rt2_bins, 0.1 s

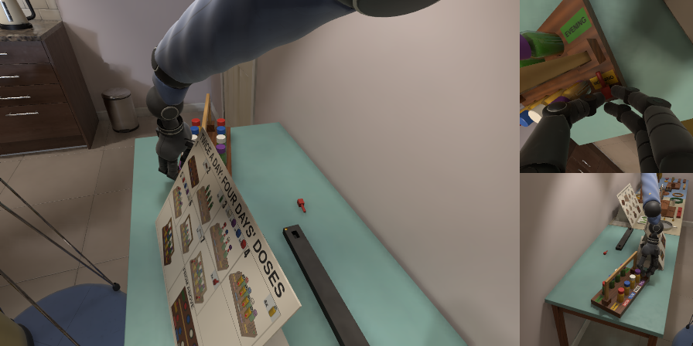R 548 -67 62, 14 30 -94, -86 -43 -27, 2, tips 0 -13 175, 15 16 178, -15 7 174. Camera 337 -680 543, 51 59 -62, 79 -62 6

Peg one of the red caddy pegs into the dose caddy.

0 129 127 129 128 127 130 255 128 128 128 128 128 128 128 128 128
